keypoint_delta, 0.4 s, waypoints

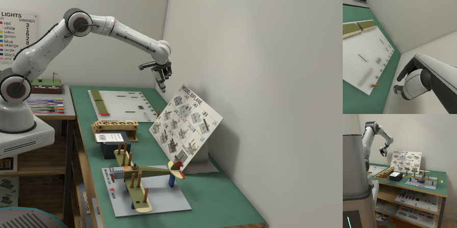R 44 596 1809, 36 92 18, -29 -8 95, 4, tips 21 48 176, 22 86 178, 9 62 105, -14 57 94, -30 55 84. Base. Camera 793, 6 38 92, 99 -16 0

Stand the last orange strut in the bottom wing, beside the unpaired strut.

R499606506507498505502496513t500499500i500500500m500500500r500500499l500500500 B500500500
